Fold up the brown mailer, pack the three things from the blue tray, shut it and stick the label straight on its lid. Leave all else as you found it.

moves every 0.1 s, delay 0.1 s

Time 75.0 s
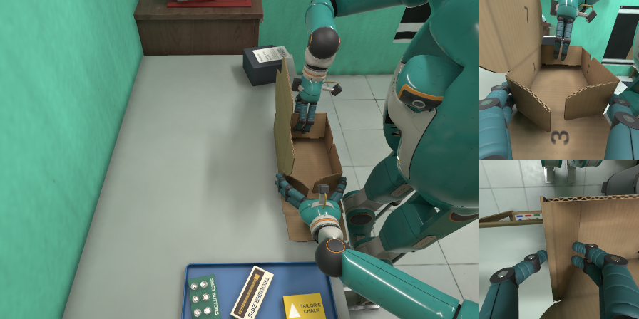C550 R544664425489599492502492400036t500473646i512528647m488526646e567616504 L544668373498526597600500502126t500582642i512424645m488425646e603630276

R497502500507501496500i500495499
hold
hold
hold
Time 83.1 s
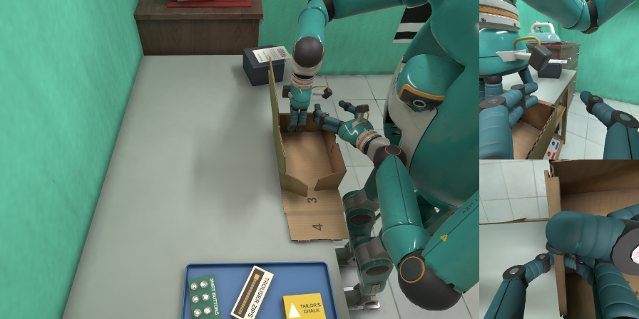C550 R541668428498600500501500400005t500491643i512513646m488513645e563616500 L563657427460514591592505539065t500541646i512460646m488459646e578637302

L498522499
Rt500507498i500496499m500492498 L498523499
L498523499
hold
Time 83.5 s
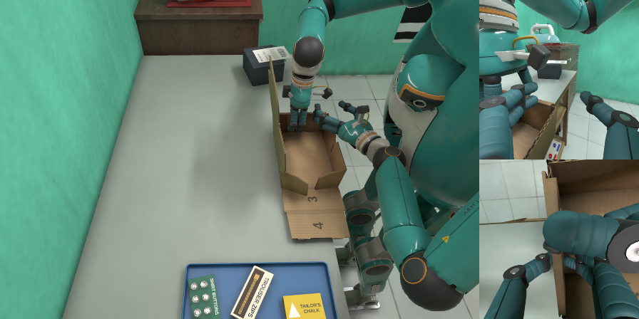C550 R541668428498600500501500400005t500490644i512513646m488513645e563615500 L563657427460512591592507539065t500541646i512460646m488459646e579638302

hold
hold
Rt500511495i500493497m500490496 L497517497t500496500i500504500m500505501
Rt500521489i500485494m500483492 L498511496497499490500t500495500i500505500m500505500
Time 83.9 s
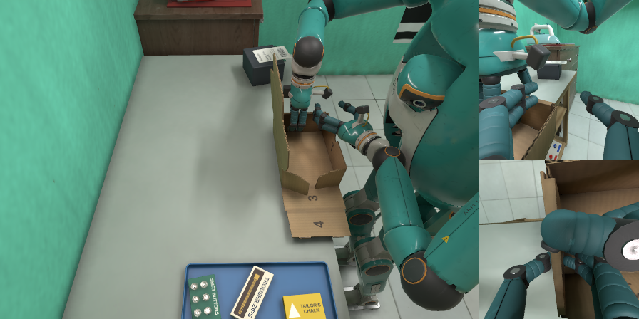C550 R541668428498600500501500400005t500490645i512513646m488512646e563616500 L563657428461512591592507539065t500541646i512460646m488459646e579638302

Rt500528483i500479490m500476488 L498499494t500495500i500505500m500505500
Rt500527483m500476487 L499487491499499492500t500496500i500505500m500505500
Rt500527483i500478489m500475487 L502479479t500497500i500503500m500505500
L505478466t500496500m500502500
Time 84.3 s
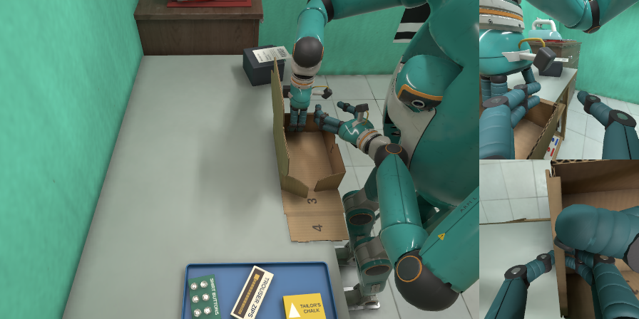C550 R541668428498600500501500400003t500492644i512512646m488512646e563616500 L563655425460517590591502540056t500536646i512465647m488463647e576634301

L503486454500502499500t500490498i500507499m500507499
L499493447500504500500t500499500i500501500m500502500
L495498447500506501500t500502500
L492500450500506501500
